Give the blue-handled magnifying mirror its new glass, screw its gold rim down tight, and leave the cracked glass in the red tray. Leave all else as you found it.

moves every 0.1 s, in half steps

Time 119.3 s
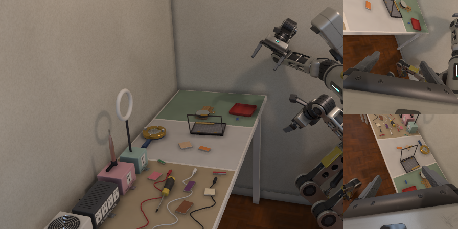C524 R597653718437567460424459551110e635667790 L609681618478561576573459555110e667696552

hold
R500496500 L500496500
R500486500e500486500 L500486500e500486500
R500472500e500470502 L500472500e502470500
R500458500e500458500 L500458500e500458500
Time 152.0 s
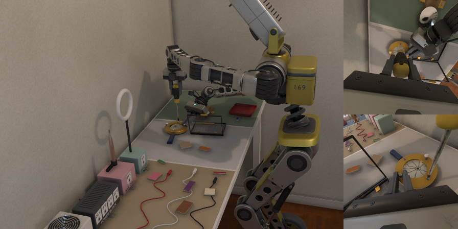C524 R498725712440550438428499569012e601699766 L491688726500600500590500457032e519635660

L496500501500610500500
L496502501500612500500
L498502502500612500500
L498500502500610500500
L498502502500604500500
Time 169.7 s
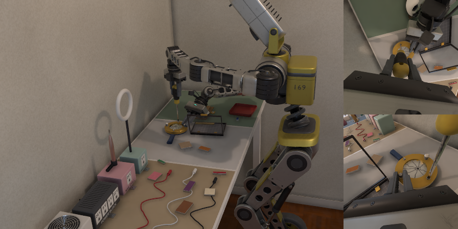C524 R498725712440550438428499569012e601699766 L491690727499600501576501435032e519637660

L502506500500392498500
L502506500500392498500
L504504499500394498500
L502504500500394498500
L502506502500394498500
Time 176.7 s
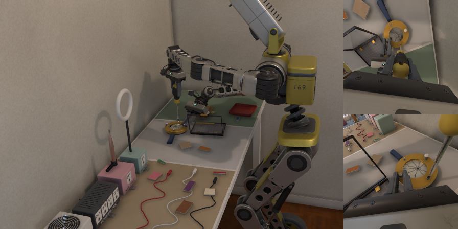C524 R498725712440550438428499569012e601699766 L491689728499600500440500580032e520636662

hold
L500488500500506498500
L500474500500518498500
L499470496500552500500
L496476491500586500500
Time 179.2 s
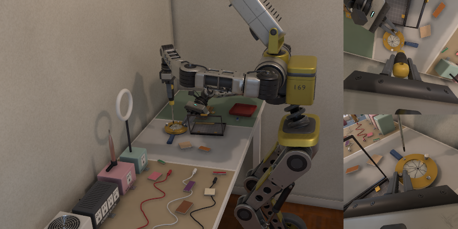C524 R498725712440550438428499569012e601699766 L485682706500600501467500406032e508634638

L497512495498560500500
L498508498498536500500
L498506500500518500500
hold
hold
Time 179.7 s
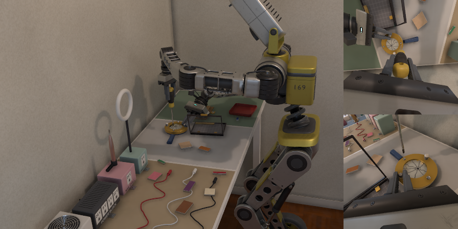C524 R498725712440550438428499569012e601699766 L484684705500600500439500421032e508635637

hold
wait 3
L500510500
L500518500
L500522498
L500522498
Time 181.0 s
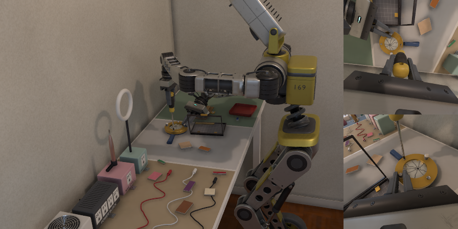C524 R498725712440550438428499569012e601699766 L485690704500600500467500406032e507638636

L500508498500398498500
L500508498500396498500
L502506498500394500500
L502508498500394500500
L500508498500396498500
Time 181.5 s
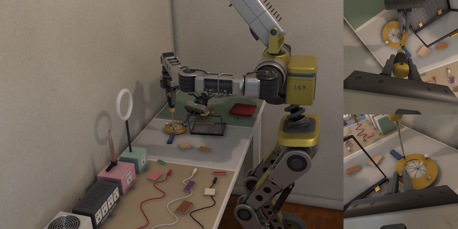C524 R498725712440550438428499569012e601699766 L485690704499600500559501419032e507638636

L500506498500396498500
L502506500500396498500
L502506500500396498500
L502508500500396498500e500496500
L502506500500396498500
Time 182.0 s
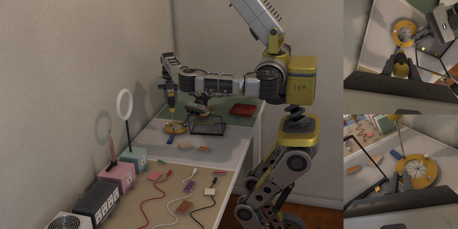C524 R498725712440550438428499569012e601699766 L485690704500600500600500503032e507637635

L502506502500396498500
L502506502500396498500
L502508502500396498500
L502506502500396498500
L502506502500396498500
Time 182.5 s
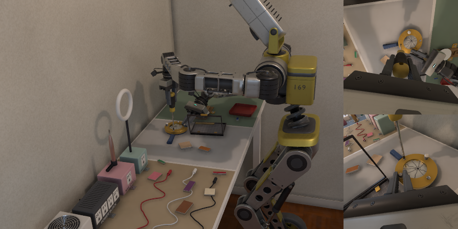C524 R498725712440550438428499569012e601699766 L485690704499600500554500584032e507637636

L500506502500396498500
L500508502502396498500
L500506502502396498500
L500506502500396498500
L498506502500396498500
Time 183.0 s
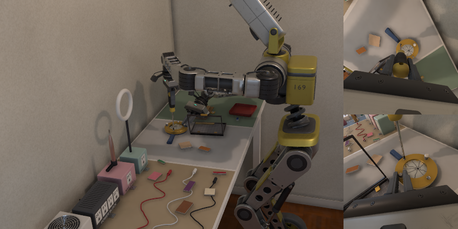C524 R498725712440550438428499569012e601699766 L485690705499600500461500592032e507636636

L498508502500396498500
L498506502502394498500
L498506502500402500500
L500508502500440500500
L500508500502478498500
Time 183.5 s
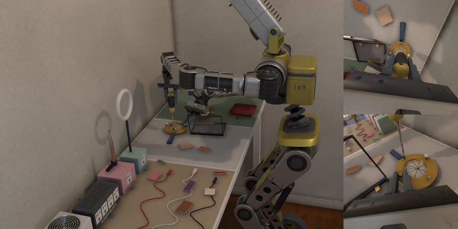C524 R498725712440550438428499569012e601699766 L485690705499600499406500533032e508636637

L500508500502496498500
hold
L500506502
L500498502
L500488502500508498500
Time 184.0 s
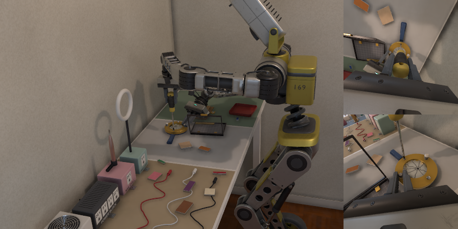C524 R498725712440550438428499569012e601699766 L485690705500600500405500531032e508636637

L500488502500546500500
L500494500500588500500
L500500498500606500500
L500500498500610500500
L500500500500610500500
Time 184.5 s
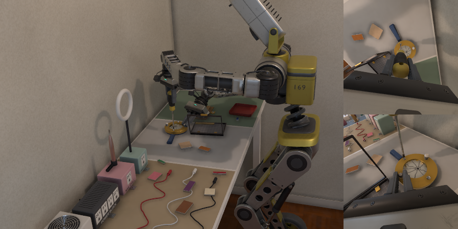C524 R498725712440550438428499569012e601699766 L485688705500600500452500588032e508635636

L502500500500610500500
L502502498500612500500
L500502498500612500500
L498502498500610500500
L498500498500610500500
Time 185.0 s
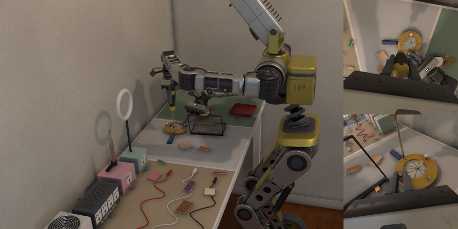C524 R498725712440550438428499569012e601699766 L486688704500600500552500586032e507636636

L498500498500612500500
L498500498500612500500
L498502498500610500500
L498500498500610500500
L496500501500610500500
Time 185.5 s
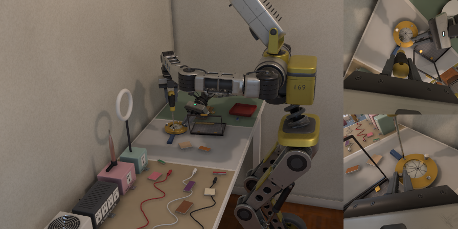C524 R498725712440550438428499569012e601699766 L485689704500600500600500499032e507637635

L496500501500612500500
L498502502500612500500
L498500502500610500500
L498500502500610500500
L496500501500612500500
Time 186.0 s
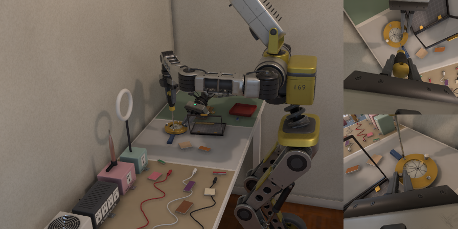C524 R498725712440550438428499569012e601699766 L485688704500600500558500419032e507637636

L496502501500612500500
L498504502500606500500
L500510502500578500500
L498514502500538500500
L498512500498478500500
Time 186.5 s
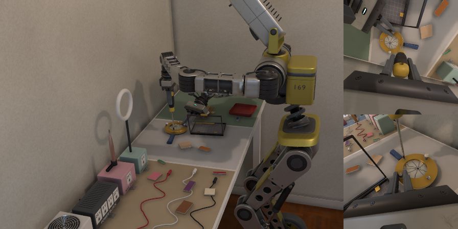C524 R498725712440550438428499569012e601699766 L484690704500600500474500403032e507638636

L500506500500424500500
L502506498500400500500
L500506498500394500500
L500506498500394498500
L502506498500394498500
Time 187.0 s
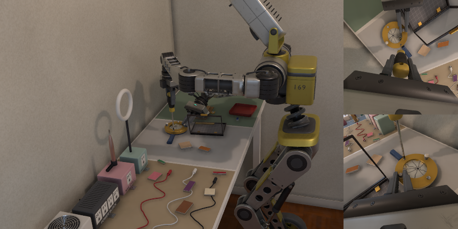C524 R498725712440550438428499569012e601699766 L485690704500600500555500416032e507638636

L502506498500392500500
L502506498500392498500
L502506500500394498500
L502506500500394498500
L502506500500394498500
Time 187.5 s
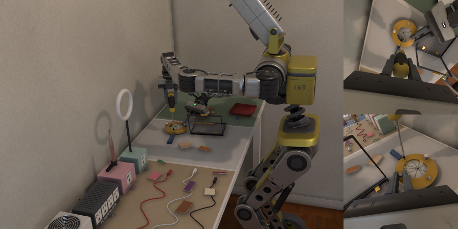C524 R498725712440550438428499569012e601699766 L485690704499600500600501499032e507638635

L502506500500394498500
L502506502500392498500e502494498
L502506502500392498500
L502506502500394498500
L502506502500394498500
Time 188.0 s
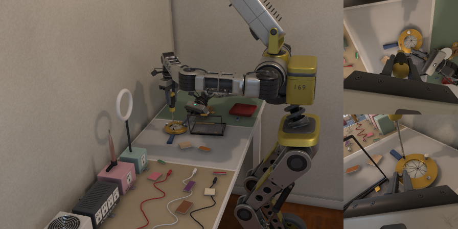C524 R498725712440550438428499569012e601699766 L485690704499600500556500583032e507637636

L500506502500394498500
L500506502502394498500
L500506502502394498500
L501506504500394498500
L499506504500392498500
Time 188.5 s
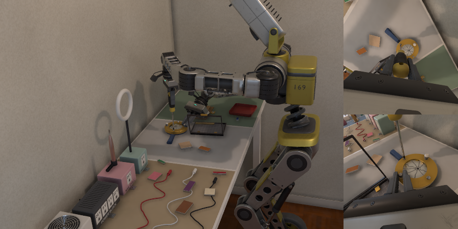C524 R498725712440550438428499569012e601699766 L485690704499600500472500596032e508636636

L498506502502392498500
L498506500502394500500
L498506502502402500500
L498506502500436500500
hold
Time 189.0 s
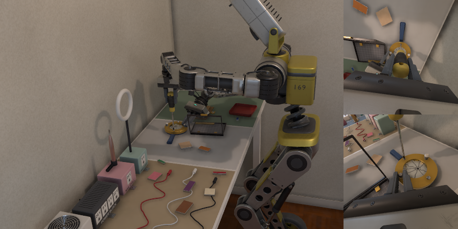C524 R498725712440550438428499569012e601699766 L485690705500600499406500533032e508636637

L500506500
hold
L500504500502498498500
L498496500
L500488502500506500500
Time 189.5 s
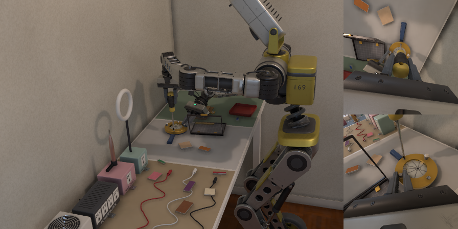C524 R498725712440550438428499569012e601699766 L485690705500600500405500531032e508636637

L502488502500546500500
L502496500500588500500
L500500498500606500500
L500500500500610500500
L500500500500610500500
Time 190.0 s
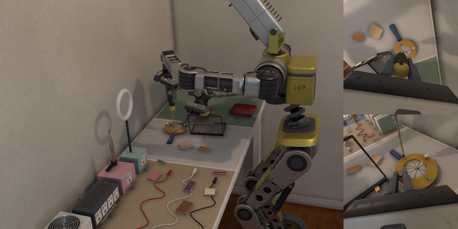C524 R498725712440550438428499569012e601699766 L485688705500600500452500588032e508636636

L500502498500610500500
L500502498500612500500
L500500498500612500500
L500500498500610500500
L498502498500610500500
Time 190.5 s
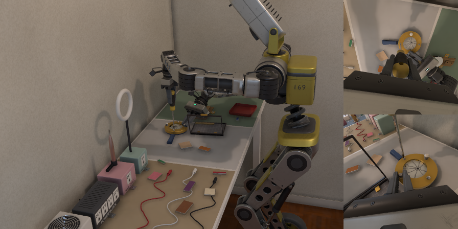C524 R498725712440550438428499569012e601699766 L486688704500600500552500586032e507636635

L498502498500612500500
L498500498500612500500
L498500498500610500500
L496500501500610500500
L496500501500610500500
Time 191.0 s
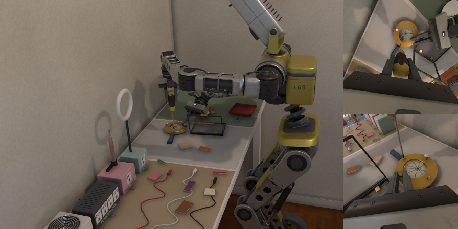C524 R498725712440550438428499569012e601699766 L485688704500600500600500499032e507637635

L498500500500612500500
L498500500500612500500
L498502500500610500500
L497502503500610500500
L497500503500612500500
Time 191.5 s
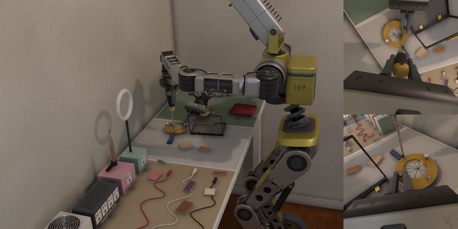C524 R498725712440550438428499569012e601699766 L485688704500600500549500413032e507637636

L498500502500612500500
L498502502500606500500
L498510502500578500500
L498516500500538500500
L500512500500478500500
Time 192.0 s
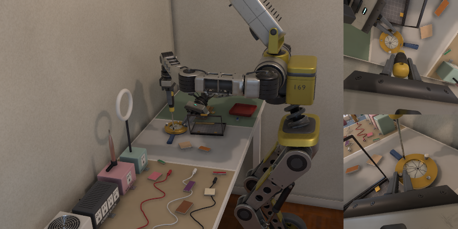C524 R498725712440550438428499569012e601699766 L484690704500600500474500403032e507638636

L500506498500424500500
L500506498500400500500
L500506498500394498500
L502506498500392498500
L502506498500392498500
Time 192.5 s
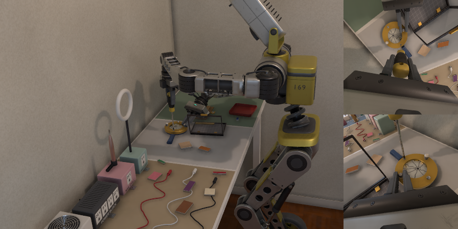C524 R498725712440550438428499569012e601699766 L485690704500600500555501417032e507638636

L502506498500394498500
L502506500500394498500
L502506500500394498500
L502506500500394498500
L502506500500394498500
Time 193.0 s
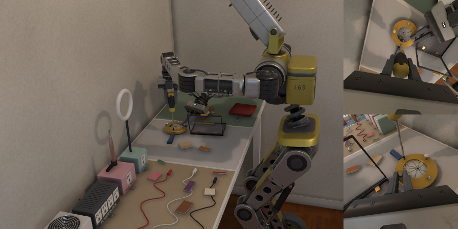C524 R498725712440550438428499569012e601699766 L485690704499600500600501499032e507638635

L502506502500392498500
L502506502500392498500
L502506502500394498500
L502506502500394498500
L502506502500394498500
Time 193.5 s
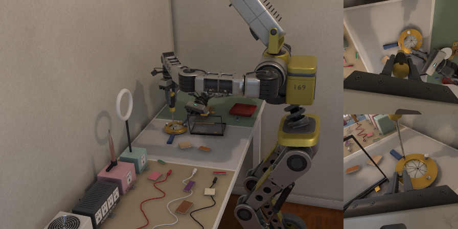C524 R498725712440550438428499569012e601699766 L485690704499600500556501583032e507638636

L500506502502394498500
L500506502502392498500
L500506502502392498500e500496500
L501506504500394498500
L501506504500394498500
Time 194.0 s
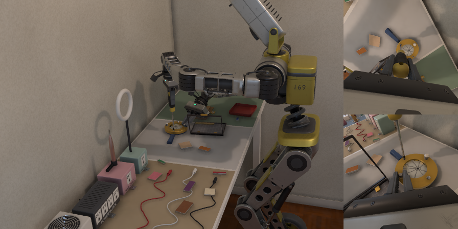C524 R498725712440550438428499569012e601699766 L485690704499600500462500593032e507637636

L498506502502394498500
L498506500502394500500
L498506502502400500500
L498506502502436500500
hold
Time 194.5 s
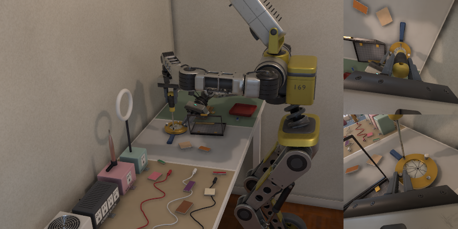C524 R498725712440550438428499569012e601699766 L485690705500600500406500533032e508636637

L498506502500494498500
hold
hold
L500496500502500500500
L500488500502506500500
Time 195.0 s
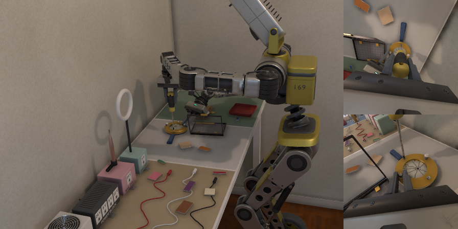C524 R498725712440550438428499569012e601699766 L485690705500600500405500532032e508636637

L502488502502546500500
L502496500500588500500
L500500498498606500500
L500500500500610500500
L500502500500610500500
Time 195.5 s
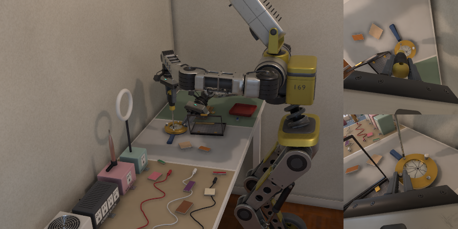C524 R498725712440550438428499569012e601699766 L485688705500600500452500588032e508636636

L500502498500610500500
L500500498500612500500
L500500498500612500500
L500500498500610500500
L498500498500610500500
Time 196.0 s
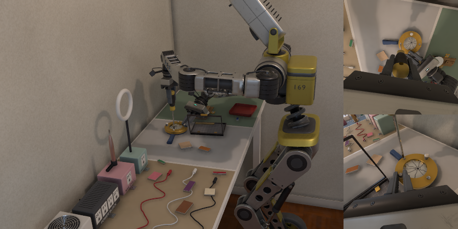C524 R498725712440550438428499569012e601699766 L486688704500600500552500586032e507637636

L498500498500610500500
L498502500500610500500
L498502500500612500500
L498500500500612500500
L498500498500610500500
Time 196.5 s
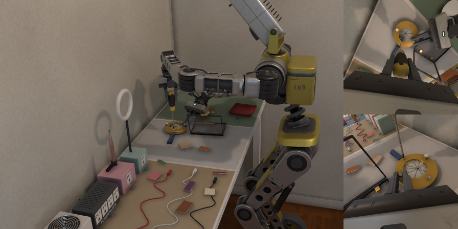C524 R498725712440550438428499569012e601699766 L485688704500600500600500498032e507637636

L496500499500610500500
L496500501500612500500
L498502502500612500500
L498502502500610500500
L498500502500610500500
